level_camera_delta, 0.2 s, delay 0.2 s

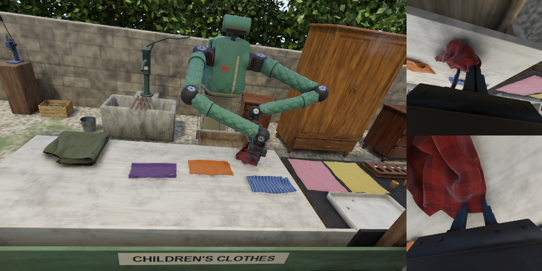R 419 749 1077, 2 99 10, 97 0 -23, 32. L 433 687 1221, 5 84 -54, 100 0 9, 2. Base. Camera 1565, 6 48 87, 99 -12 0

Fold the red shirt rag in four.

R499506500500500499496 L500500500500500500498 B500500500
